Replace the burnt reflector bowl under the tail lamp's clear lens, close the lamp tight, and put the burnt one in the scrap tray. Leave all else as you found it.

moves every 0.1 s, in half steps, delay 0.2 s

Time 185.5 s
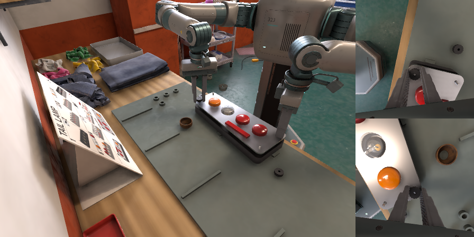C539 R516619429500600500401500514024e484548508 L580619375500600500431500428024e665560373

R500498500500646500500e504486496 L500498503500646500500
R500498500500646500500 L500498503500646500500
R501498501500646500500 L501498501500646500500
R501498501500646500500e506480497 L501498501500646500500
R501498501500646500500 L501498501499648501500
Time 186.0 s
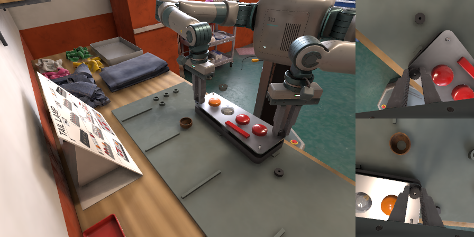C539 R516619429500600500464500593025e485545508 L580619376500600500403500524025e664561373

R501498501500642500500 L500498503499642501500
R501498501500630500500 L500498503499630501500
R501498501499600501500 L500498503499602499500
R500498503499568501500 L500498503499568499500
R500498503500536500500 L500498503500536500500
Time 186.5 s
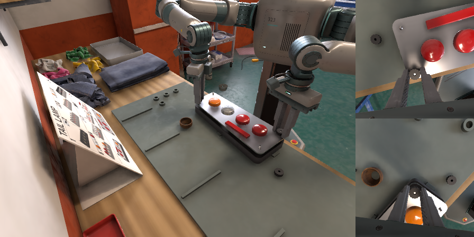C539 R516619429500600500556500583025e486542508 L580619375500600500466500594025e664563373

hold
R500498503500508500500
hold
hold
hold
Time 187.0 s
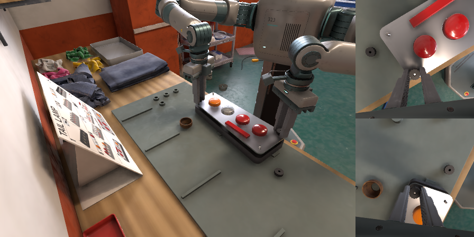C539 R516619429500600500568500573024e486541508 L580619375500600500480500598024e664563373

R500498503500502500518 L500498503500502500518
hold
L501498501500502500500
hold
R501494501e503494497 L501494501
R501486501 L501486501
